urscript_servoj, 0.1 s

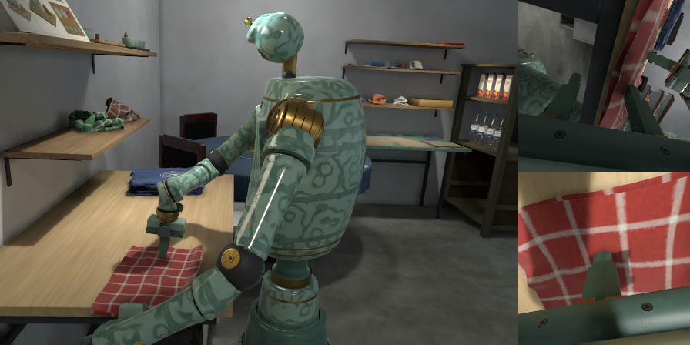R joints 46 18 -75 93 71 -104 12, 400 -45 815, 11 2 -99, -99 1 -11, 0. L joints 24 36 -37 52 147 -91 -1, 395 239 782, 1 -92 -40, 1 -40 92, 54. Torso joints 392. Base. Camera 159 1086 1397, -4 -96 -26, -100 3 5
servoj([0.8021, 0.3137, -1.3154, 1.6282, 1.2387, -1.8078, 0.2171]) # right
rq_move(255) # right
servoj([0.4162, 0.6317, -0.6388, 0.9073, 2.5577, -1.5963, -0.0259]) # left
rq_move(129) # left
set_torso([0.392])
set_base([0.000, 0.000, 0.0000])

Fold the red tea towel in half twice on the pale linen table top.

servoj([0.8010, 0.3127, -1.3154, 1.6238, 1.2368, -1.8030, 0.2131]) # right
servoj([0.4246, 0.6051, -0.6280, 0.8527, 2.6003, -1.6463, -0.0455]) # left
rq_move(148) # left
set_base([0.000, 0.000, -0.0001])
